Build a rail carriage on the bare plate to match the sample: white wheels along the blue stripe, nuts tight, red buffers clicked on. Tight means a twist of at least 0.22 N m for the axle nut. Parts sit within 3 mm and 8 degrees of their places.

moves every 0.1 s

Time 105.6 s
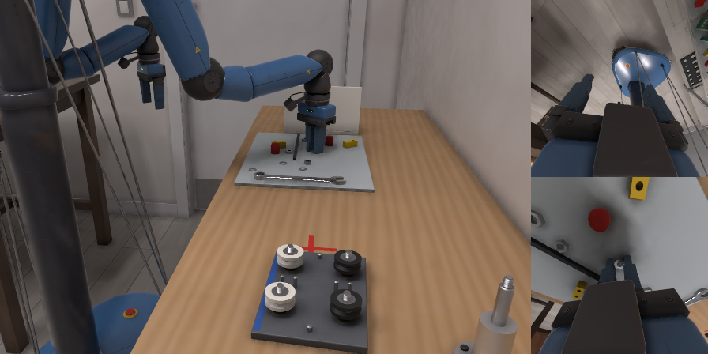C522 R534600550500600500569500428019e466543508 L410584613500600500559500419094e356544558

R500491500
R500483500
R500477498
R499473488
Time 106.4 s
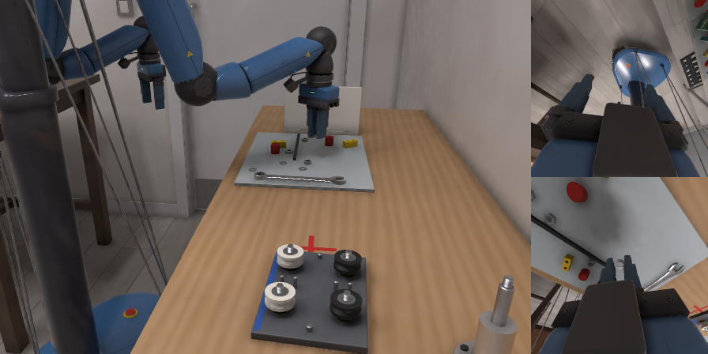C522 R533585534500600501569500428019e462545501 L410584614500600500559500419094e356544558

R498500445
R498500446
R497500446
R497501446
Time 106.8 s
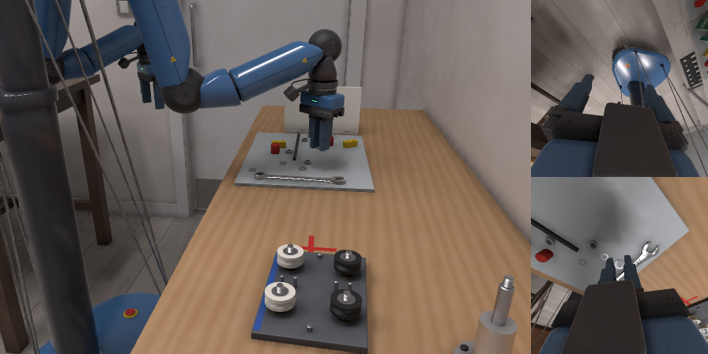C522 R532585509500600501569501428019e457547494 L410584613500600500559500419094e356544558

R498501446
R498500445
R498500445
R498500446
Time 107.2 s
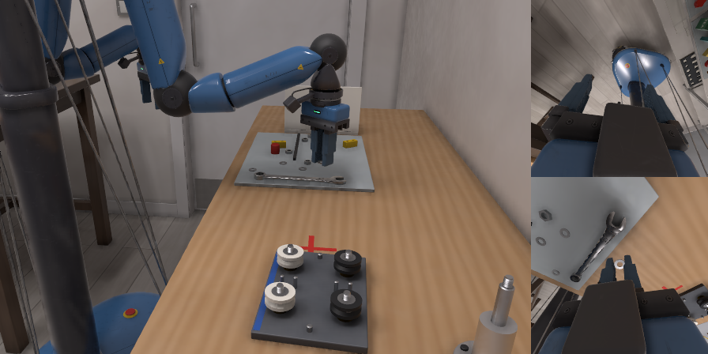C522 R532585485500600501569501428019e454547489 L410584613500600500559500419094e356544558

R499501446
R499500446
R498500445
R498501445
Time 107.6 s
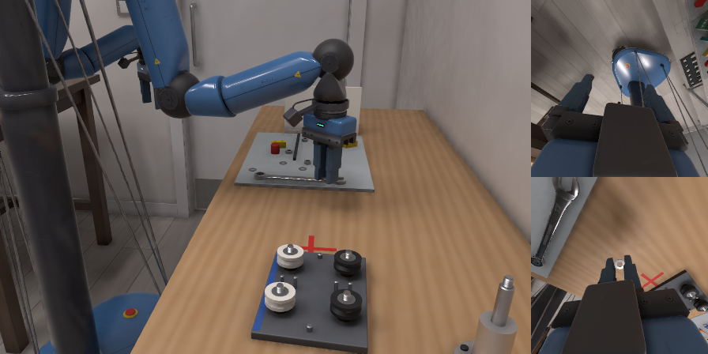C522 R531585461500600501569501428019e457547484 L410584614500600500559500419094e356544558

R498500445
R498500445
R499500445
R499500445
